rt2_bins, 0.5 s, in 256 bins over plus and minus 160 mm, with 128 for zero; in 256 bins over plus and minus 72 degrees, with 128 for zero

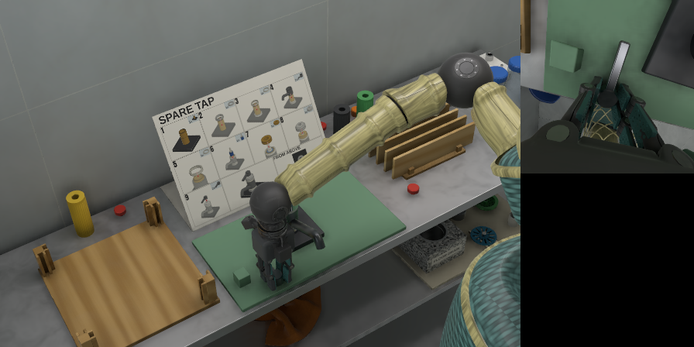R 540 292 35, 0 -1 -100, 15 -99 1, 28. Camera -526 697 1390, 69 -25 -67, -38 -92 -5

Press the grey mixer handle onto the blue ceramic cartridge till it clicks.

0 143 118 165 128 128 146 212
